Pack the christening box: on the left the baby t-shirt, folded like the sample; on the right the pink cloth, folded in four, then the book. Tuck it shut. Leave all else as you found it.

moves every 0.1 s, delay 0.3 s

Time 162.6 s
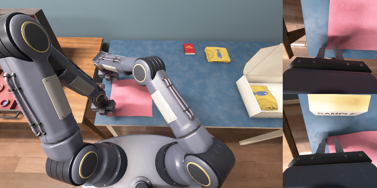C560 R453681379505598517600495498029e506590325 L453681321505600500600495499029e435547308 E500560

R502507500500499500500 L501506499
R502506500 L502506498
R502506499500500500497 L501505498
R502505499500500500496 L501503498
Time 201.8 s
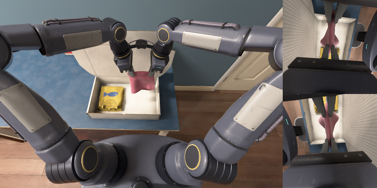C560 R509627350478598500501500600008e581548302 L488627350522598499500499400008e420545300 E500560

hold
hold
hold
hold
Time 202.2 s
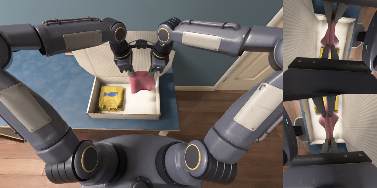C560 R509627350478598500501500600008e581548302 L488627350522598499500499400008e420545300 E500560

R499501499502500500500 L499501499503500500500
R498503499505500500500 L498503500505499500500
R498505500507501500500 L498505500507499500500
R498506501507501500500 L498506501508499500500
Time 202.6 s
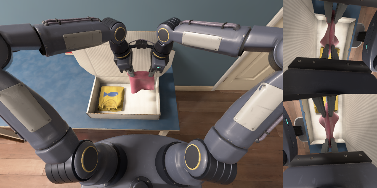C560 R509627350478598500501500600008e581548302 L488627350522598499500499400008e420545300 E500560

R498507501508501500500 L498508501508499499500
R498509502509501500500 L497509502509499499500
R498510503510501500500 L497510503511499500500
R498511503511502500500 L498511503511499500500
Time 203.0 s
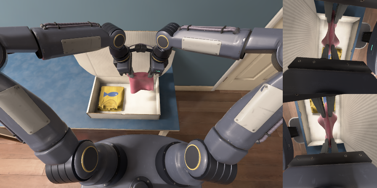C560 R509629350478597509502492600008e580547300 L488629350522597508501509400008e420544297 E500560

R499512504511502500500 L498512504511500500500
R499513504511501500500 L498513505511499500500
R500514505512501500500 L499514505512499500500
R501514505511501500500 L500514505512499500500
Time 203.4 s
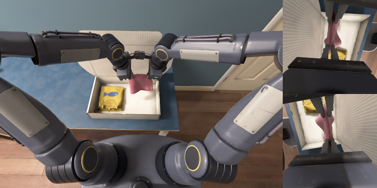C560 R508634352479595523504478597008e578545298 L487634352522595522502523403008e420542294 E500560

R500515505511501500500 L500515506511499500500
R500516507511502500500 L500516507510499500500
R500516507510501500500 L499516507510499500500
R501515507509501500500 L500515507510499499500
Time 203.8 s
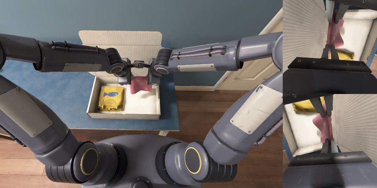C560 R507640354479590538506462592008e574543298 L486641355522590538503539408008e424540294 E500560

R501515507509501500500 L500514507509499499500
R501514507509501500500 L500514507508499500500
R500512507508501500500 L499512507508498500500
R500510506506501500500 L500510507507499500500
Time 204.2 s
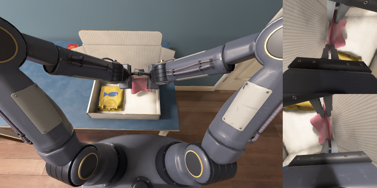C560 R507648358480584551507449586008e567543302 L486648358522583551504551414008e433539297 E500560

R500506503504501500500 L501505504505499499500
R500502501
L500499499501500500500
hold
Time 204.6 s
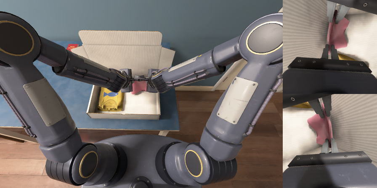C560 R507654361480578560508441580008e566548309 L486654361522578559505559420007e432545306 E500560

hold
hold
R501499499501500500500
hold
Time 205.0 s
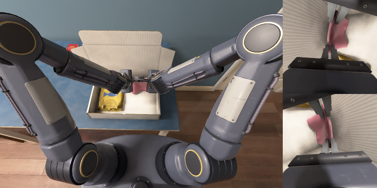C560 R507655361481577561509439579008e566549310 L487655361522577561506561421007e431547307 E500560

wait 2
R500503499 L500502498
R500506498 L500505497501500500500
R499506496500500501500 L500506496
R500504495 L500504494
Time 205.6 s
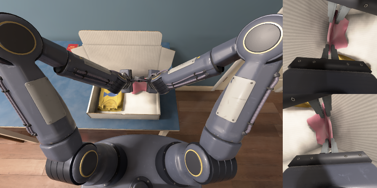C560 R508655361481577561509439579008e566549310 L487655361522577561506561421007e431546307 E500560

R500502492 L500503492
R500502489 L500502490
R500501488 L499501488
R500501487 L500501487500500500500
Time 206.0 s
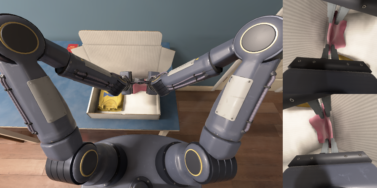C560 R507657360480576561509439579008e567551312 L487657360522576561506561421007e431548309 E500560

R500502486499499500500 L500501487499500500500
R500502487498499500500 L500502487498500500500
R500502487498500500500 L500502487498501500500
R500503486497500500500 L499503485497501501500
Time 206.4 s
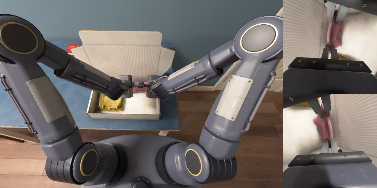C560 R507658355480577561509439579008e567551313 L486658355522576561506561421007e430549310 E500560

R500505485496500500500 L499504485496500501500
R500505486496500500500 L500506486496500500500
R500506487495499500500 L500507486495500500500
R499507487495499500500 L499507487495501500500
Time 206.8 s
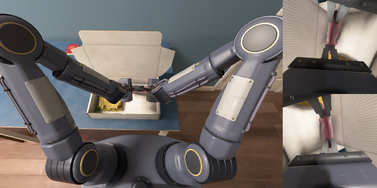C560 R507659350479579558508442581008e567551312 L486659350522579557505558419007e430548309 E500560

R500506488495499500500 L500506489494501500500e505497498
R500505491495500500500 L500506491494500500500
R500503495496500500500 L500503494
hold
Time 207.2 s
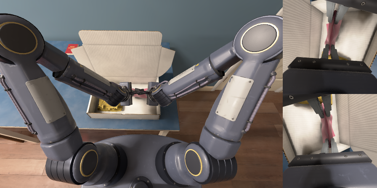C560 R507662344479583552508448585008e566551313 L486662344522583552504552415007e431548309 E500560

hold
hold
R500503495498500499500 L500503496497501500500
R500506492496500499500 L500506493494501501500
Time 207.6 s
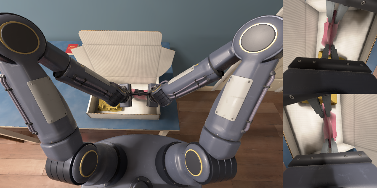C560 R507664342479585548507453588008e566551313 L486664342522585548504548412007e432548309 E500560

R500507492495499500500 L500506492494501501500
R500507492494499500500 L500506492495501500500
R500506493494499500500 L500507492495501500500
R500506493495500500500 L499507493495500500500
